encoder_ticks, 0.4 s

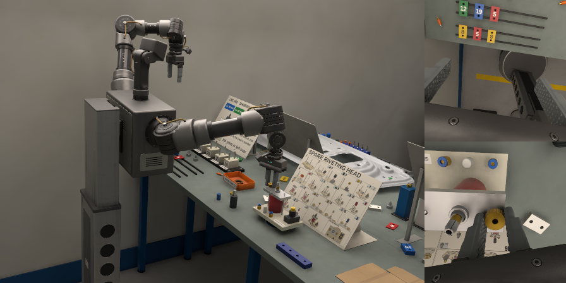R joints 112 35 -118 100 -72 15 133, 539 -293 144, 0 0 -100, -33 94 0, 24. L joints -7 147 25 102 -84 57 122, 389 420 461, 0 0 -100, 0 -100 0, 110. Torso joints 747. Base. Camera -649 -1840 961, 47 82 -32, 88 -47 7
3321,2451,700,3186,1231,2214,3565,24,1966,3718,2331,3207,1095,2693,3442,110,747,0,0,2048

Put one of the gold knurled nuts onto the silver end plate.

3299,2458,738,3182,1200,2201,3844,40,1966,3718,2330,3206,1094,2693,3440,110,747,0,0,2048
